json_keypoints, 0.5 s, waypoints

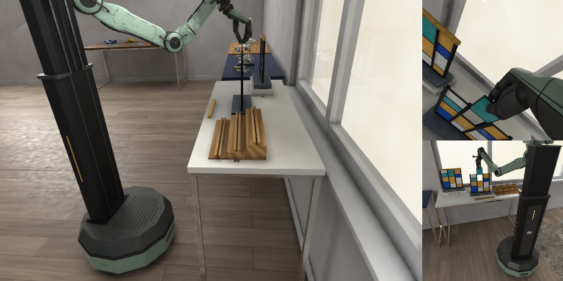R 673 465 1192, 5 -3 -100, 98 21 4, 0, tips 19 45 149, 27 65 151, 5 64 150, -16 63 146. Base. Camera 874 -1091 1381, -23 86 -46, 97 23 -5
{"arm": {"points": [666.9, 468.7, 1312.1, 662.7, 462.7, 1191.9, 682.6, 466.9, 1192.7], "thumb": [19.1, 45.1, 148.9], "index": [26.9, 65.0, 150.7], "middle": [4.7, 64.1, 149.9], "ring": [-15.9, 62.7, 146.0]}, "base": [0.0, 0.0, 0.000]}

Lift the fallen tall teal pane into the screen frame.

{"arm": {"points": [666.9, 468.2, 1248.2, 662.8, 462.2, 1128.0, 682.3, 466.3, 1128.8], "thumb": [18.1, 64.1, 142.9], "index": [26.2, 50.6, 145.7], "middle": [5.2, 58.8, 147.5], "ring": [-16.1, 60.6, 144.7]}, "base": [-0.1, 0.0, 0.000]}
